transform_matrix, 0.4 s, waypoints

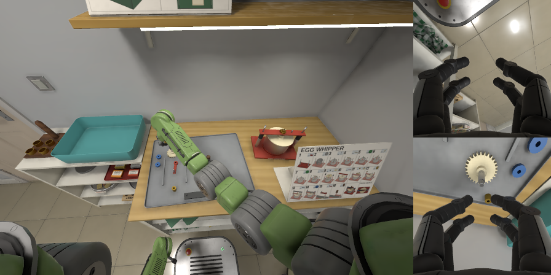R 633 176 980, 35 13 -93, -35 94 0, 26, tips 19 -21 146, 18 21 147, -18 21 146, -18 -22 146. L 130 255 546, -9 24 -97, -83 51 21, 40, tips 18 28 147, 18 -28 147, -18 -28 147, -18 28 147. Base. Camera 108 -4 1620, 64 -4 -77, -7 -100 0
right matrix: -0.869 -0.345 0.354 0.633 -0.320 0.939 0.130 0.176 -0.377 0.000 -0.926 0.980; gripper: 0.026; thumb: 0.019 -0.021 0.146; index: 0.018 0.021 0.147; middle: -0.018 0.021 0.146; ring: -0.018 -0.022 0.146
left matrix: -0.543 -0.834 -0.094 0.130 -0.826 0.511 0.239 0.255 -0.151 0.208 -0.967 0.546; gripper: 0.040; thumb: 0.018 0.028 0.147; index: 0.018 -0.028 0.147; middle: -0.018 -0.028 0.147; ring: -0.018 0.028 0.147
base: 0.000 0.000 0.000

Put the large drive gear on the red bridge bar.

right matrix: -0.869 -0.345 0.354 0.634 -0.320 0.939 0.130 0.175 -0.377 0.000 -0.926 0.915
left matrix: -0.543 -0.834 -0.095 0.130 -0.826 0.511 0.238 0.255 -0.150 0.208 -0.967 0.546
